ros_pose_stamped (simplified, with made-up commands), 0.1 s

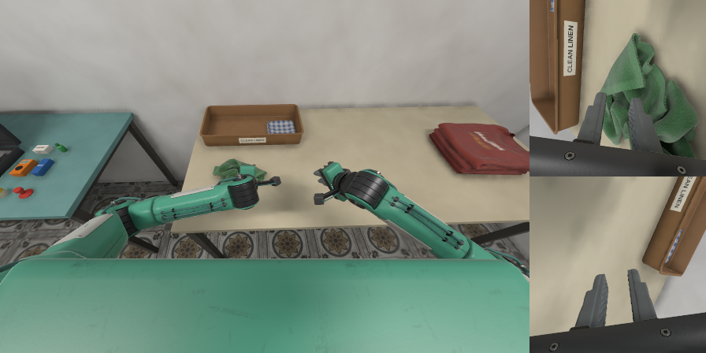R 476 -191 981, 67 22 -70, 51 55 66, 22. L 515 56 934, 75 -1 -67, -67 2 -75, 25. Base. Head 0 55. Camera 122 1 1485, 58 0 -82, 0 -100 0
right_pose: {position: {x: 0.4763, y: -0.1908, z: 0.9811}, orientation: {x: 0.395, y: 0.834, z: 0.265, w: 0.279}}
right_gripper: {position: 0.0224}
left_pose: {position: {x: 0.5148, y: 0.0558, z: 0.9337}, orientation: {x: -0.639, y: 0.652, z: -0.288, w: 0.289}}
left_gripper: {position: 0.0250}
base: {forward: 0.0000, left: 0.0000, turn_left: 0.000}
head: {pan: 0.001, tilt: 0.958}

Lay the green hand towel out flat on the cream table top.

right_pose: {position: {x: 0.4778, y: -0.1909, z: 0.9803}, orientation: {x: 0.396, y: 0.834, z: 0.265, w: 0.277}}
left_pose: {position: {x: 0.5162, y: 0.0557, z: 0.9329}, orientation: {x: -0.639, y: 0.652, z: -0.287, w: 0.289}}
base: {forward: -0.0143, left: 0.0069, turn_left: -0.001}
